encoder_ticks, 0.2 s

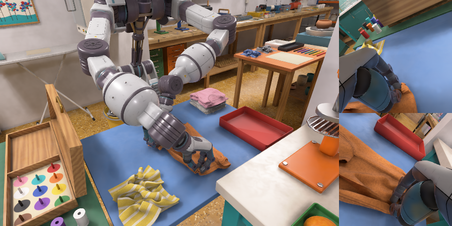R joints 95 31 -90 42 126 -65 -89, 888 -254 20, 5 1 -100, 9 100 1, 0, tips 24 53 149, 30 72 153, 6 68 151. L joints 101 4 -107 82 63 -36 30, 665 -303 20, 0 -1 -100, -47 88 -1, 0, tips 24 -54 150, 31 -72 154, 6 -68 152. Torso joints 486. Base. Camera 1302 -621 585, -73 46 -51, 55 83 -5
3132,2397,1028,2526,3481,1309,1040,0,24,53,149,30,72,153,6,68,151,3201,2099,829,2979,2764,1635,2388,0,24,-54,150,31,-72,154,6,-68,152,486,0,0,2048

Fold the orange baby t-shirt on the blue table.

3131,2392,1028,2521,3479,1310,1039,0,25,75,139,30,53,145,7,62,149,3201,2103,827,2983,2763,1632,2387,0,25,-74,140,29,-52,146,6,-62,150,485,0,0,2048
